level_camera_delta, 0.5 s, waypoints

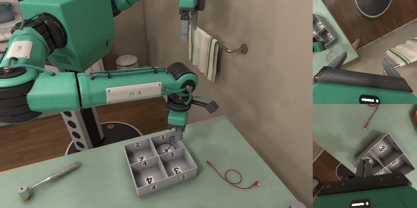R 47 500 468, 0 100 -1, -25 -1 -97, 5. L 104 268 743, 0 100 0, 37 0 93, 110. Camera 587, -3 62 78, 100 5 0

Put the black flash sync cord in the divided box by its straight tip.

R463546505500487500495 L500500500
